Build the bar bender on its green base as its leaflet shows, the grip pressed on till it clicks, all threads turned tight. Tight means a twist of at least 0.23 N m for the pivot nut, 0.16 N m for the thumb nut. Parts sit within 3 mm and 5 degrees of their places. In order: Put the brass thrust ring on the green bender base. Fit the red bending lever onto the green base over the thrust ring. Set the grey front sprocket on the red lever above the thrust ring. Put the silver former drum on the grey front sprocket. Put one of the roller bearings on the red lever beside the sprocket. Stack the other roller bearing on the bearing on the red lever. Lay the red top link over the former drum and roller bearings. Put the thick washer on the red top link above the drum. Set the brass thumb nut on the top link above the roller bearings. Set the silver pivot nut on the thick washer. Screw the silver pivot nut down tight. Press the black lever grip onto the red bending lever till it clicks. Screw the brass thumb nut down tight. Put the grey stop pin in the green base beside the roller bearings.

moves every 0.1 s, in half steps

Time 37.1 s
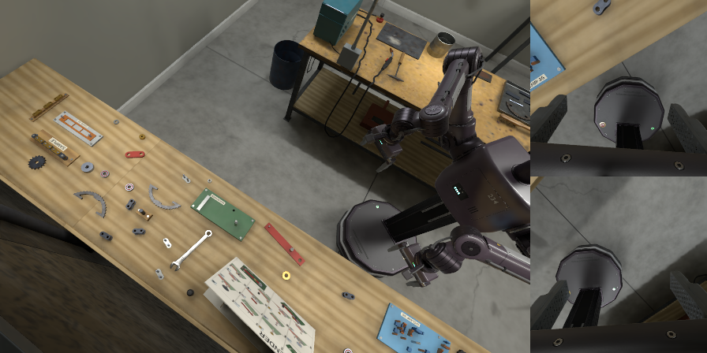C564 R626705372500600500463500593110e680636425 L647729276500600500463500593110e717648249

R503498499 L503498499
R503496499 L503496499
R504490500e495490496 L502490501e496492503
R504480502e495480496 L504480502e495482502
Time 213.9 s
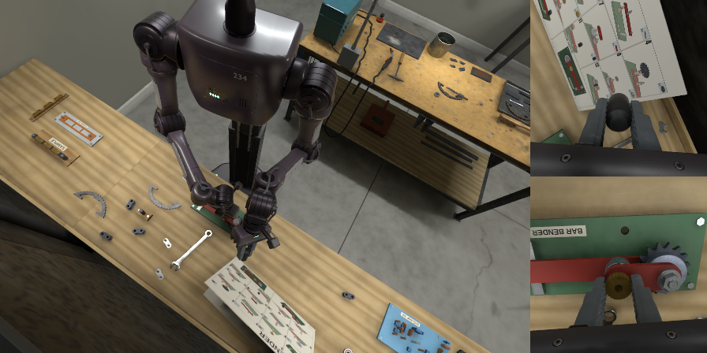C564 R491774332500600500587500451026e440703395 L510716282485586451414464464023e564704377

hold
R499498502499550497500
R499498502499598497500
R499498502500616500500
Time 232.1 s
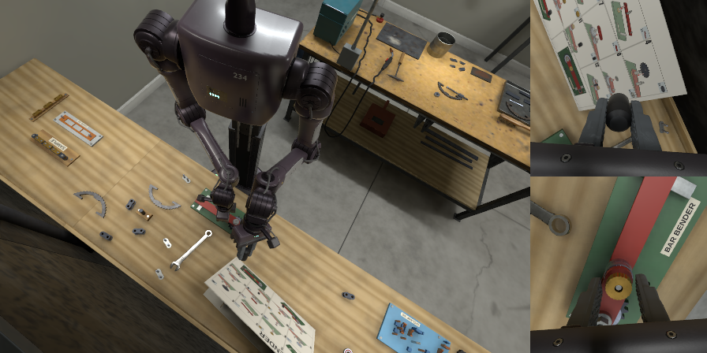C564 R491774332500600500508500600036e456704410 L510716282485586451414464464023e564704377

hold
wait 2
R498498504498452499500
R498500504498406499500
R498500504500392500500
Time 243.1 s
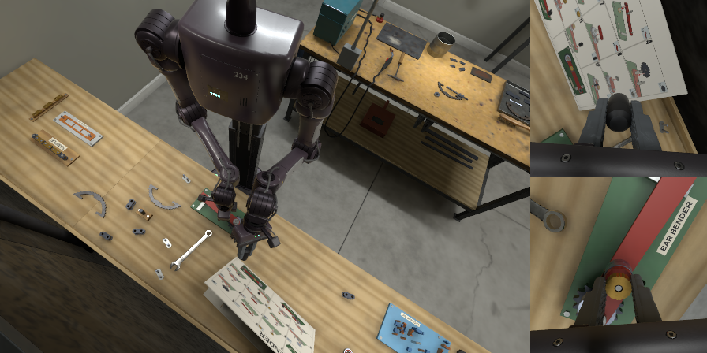C564 R492775333501600501505499600026e457704410 L510716282485586451414464464023e563704377

hold
R493500492497490501500
R493500492496480500511
R494500495496484500500
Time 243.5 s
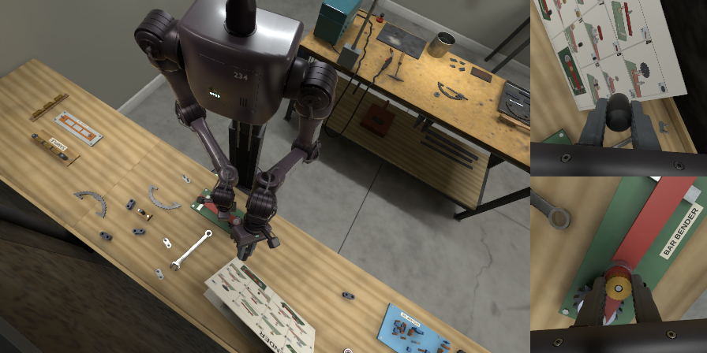C564 R491775332501600500497500600026e456704410 L510716282485586451414464464023e563704377

hold
hold
R500498504499498502500
R500498504
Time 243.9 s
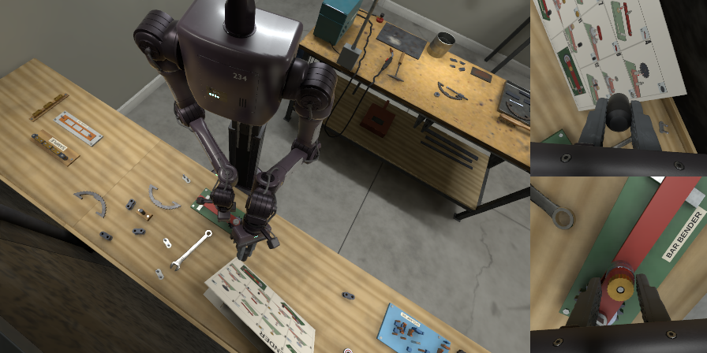C564 R491775332500600500496500600037e456704410 L510716281485586451414464464023e563704377

hold
hold
hold
R496464500
R486432502498498499500 L495502506500502500500
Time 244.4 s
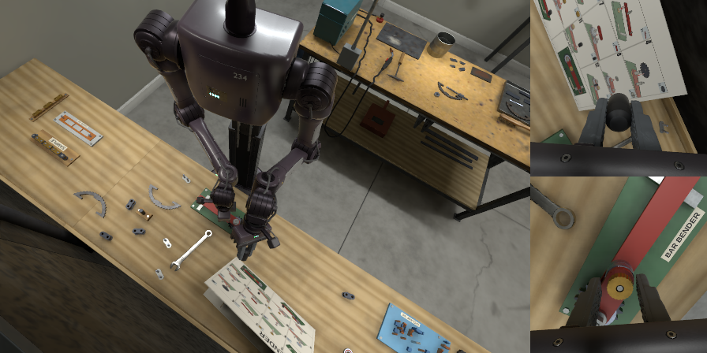C564 R491772332500600500496500600037e454705409 L510716282485586451414464464023e564704377

R452434503497490501500 L478518532505508494500
R411454506499482502500 L458538560509516486500
R386476505500480500500 L448550577512522484500
R382492505500478500497 L441556585514524485500
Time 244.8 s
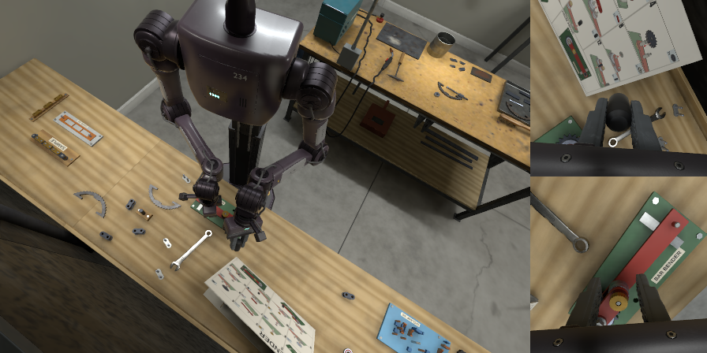C564 R474761332500600498485502599037e442705414 L503724292487590457408473471023e570703375

R380498505500476500497 L438558588516526485500
R378500504500478500500 L440560589517526484500
R380500505499478502500 L441560587516526485500
R380500505499478502500 L441560587518528486500
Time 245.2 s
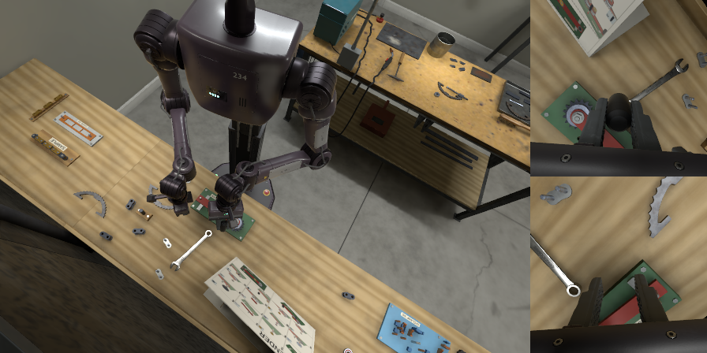C564 R448761333501600498468502595034e442705422 L490737311491595470402487487023e571702370

R380500505499478502500 L438558588517528488500
R380500505499478502500 L440558589516528490500
R380500505501476503500 L442558588518526491500
R383504504501478503497 L441558587518526491500
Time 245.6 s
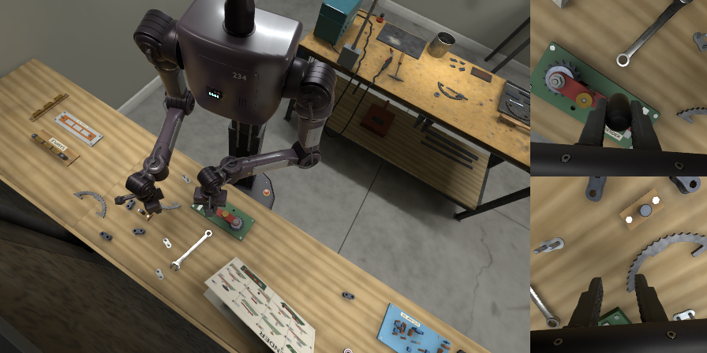C564 R421762334500600498452502588034e445705421 L476750330495599484400496507023e562704372

R401526503502482501500 L441556585518528491500
R423548503502486501500 L445552582517526493500
R456554503502492501500 L456544570515522496500
R488546503 L468534553512516499500
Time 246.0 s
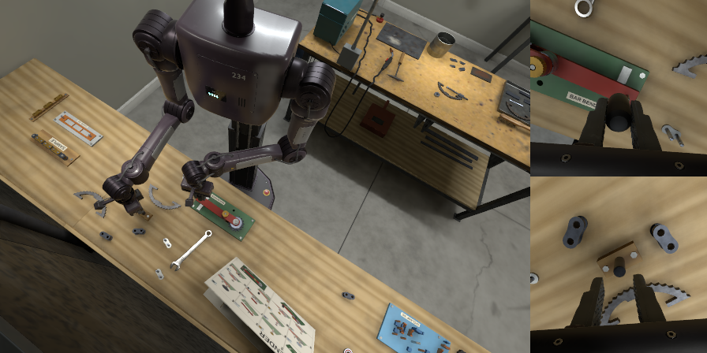C564 R403771334501600500443501582031e445705414 L464762347500600497404501526023e550705377

R504526502 L486518529507508499500
L497504510
R504498502500500500500
hold
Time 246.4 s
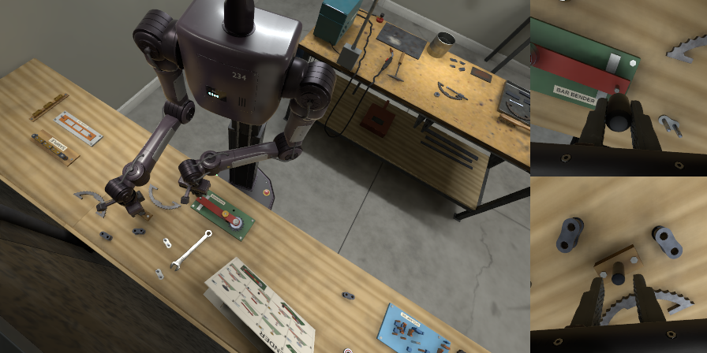C564 R404774334501600500442500582031e446705413 L462765351500600500405500530023e547705379

hold
hold
R502498501
R504498500 L506498501
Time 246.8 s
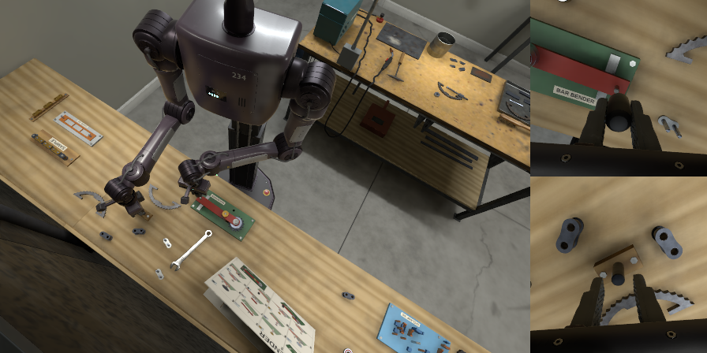C564 R404774334501600500442500582031e446705413 L462765351500600500404500530023e547705379

hold
hold
R502498501
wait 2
R504516502499500502500
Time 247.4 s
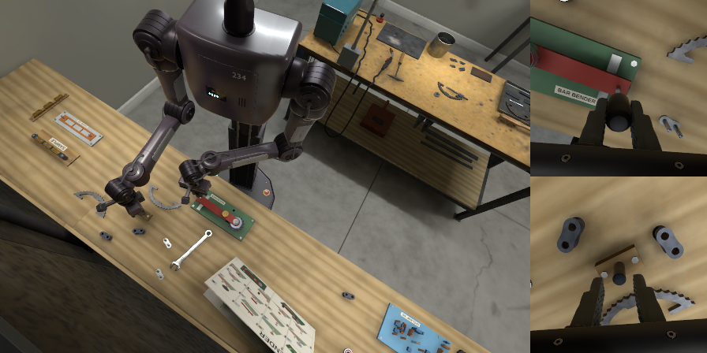C564 R404774334501600500442500582031e446705413 L462765351500600500404500530023e548705379

R503532504
R503534504
R502526501500500500476
R503514499
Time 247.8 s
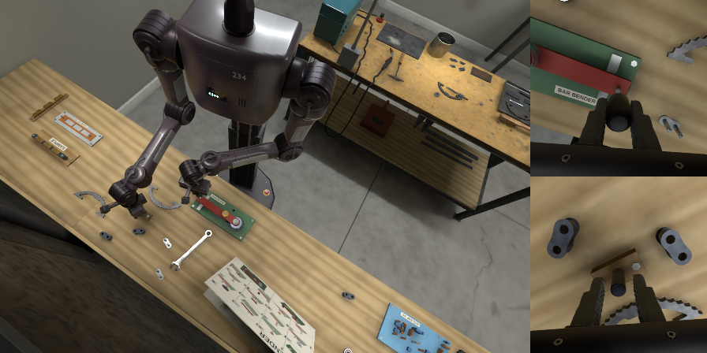C564 R404781334500600500443500582031e446705411 L462765351500600500404500530023e548705379

R502504501
hold
hold
hold
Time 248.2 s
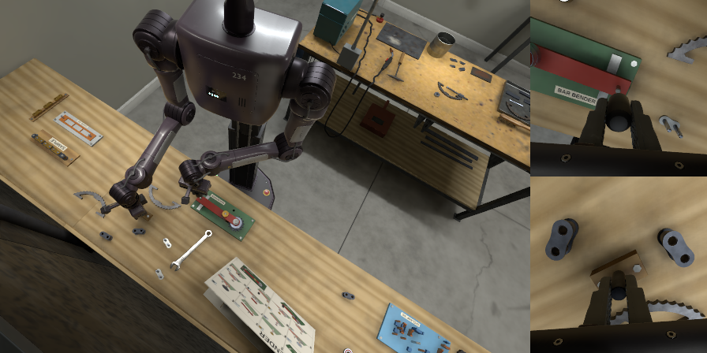C564 R404782334500600500443500582014e446705411 L462765351500600500404500530023e548705379

hold
hold
L505520504
L505542507
L505548507499502502500
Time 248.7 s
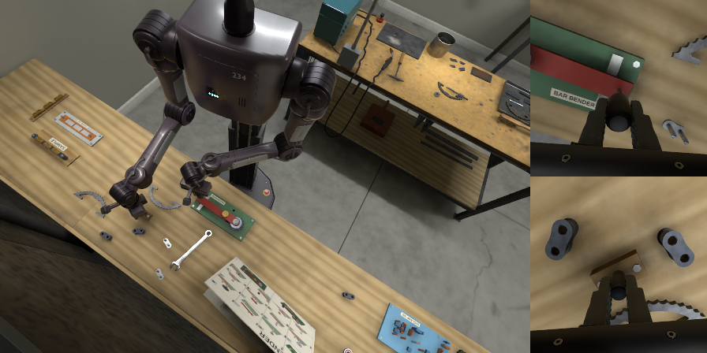C564 R404782334500600500443500582014e446705411 L463771351500600500405500530023e547705380

L504540506
L502524505
hold
hold
hold
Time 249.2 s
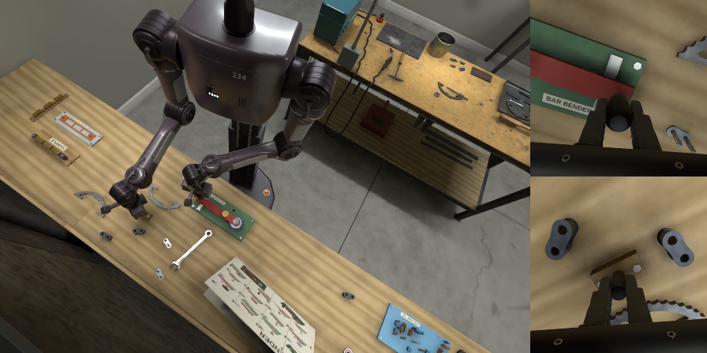C564 R404782334500600500443500582014e446705411 L463775352500600500405500530023e547705381

L504500502500498500500
L502502501
L502504501
L502506501
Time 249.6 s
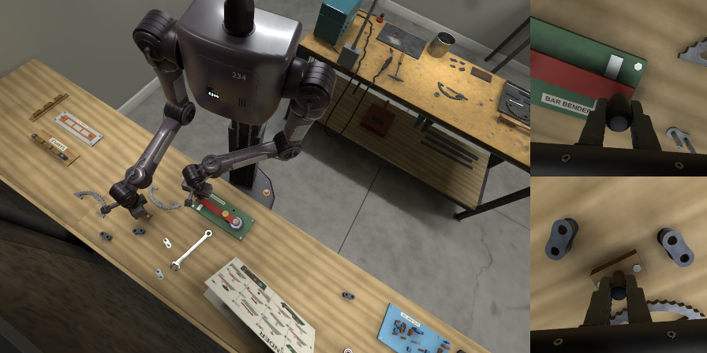C564 R404782334500600500442500582014e446705411 L463776352500600500404500530023e547705381

L502508501
L502510501
L502510501
L504508502
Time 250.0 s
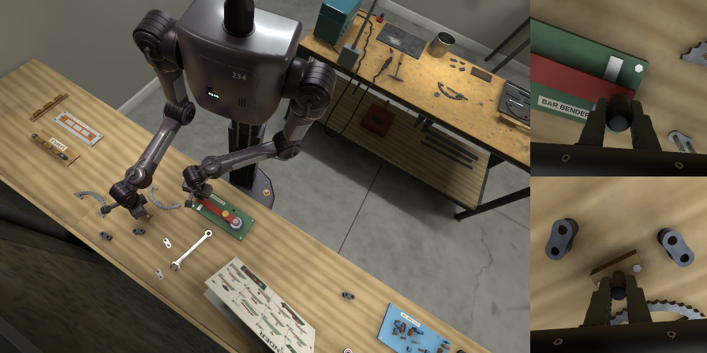C564 R404782334500600500443500582014e446705411 L463778352500600500405500530023e546705381

L504508502
L502510501
L502506501
L504500502
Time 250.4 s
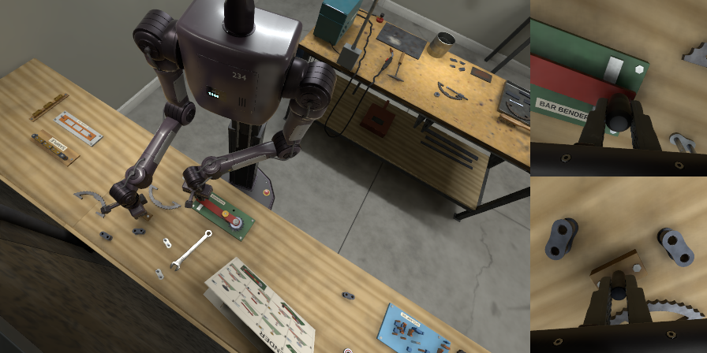C564 R404782334500600500442500582014e446705411 L463780352500600500404500530023e546705381

hold
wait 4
L502506501
L502512501
L502518501
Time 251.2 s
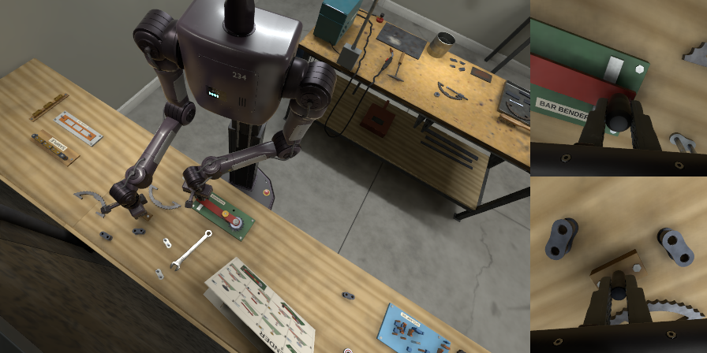C564 R404782334500600500442500582014e446705411 L463780352500600500404500530023e546705381

L502522501
hold
L504524502
hold
hold
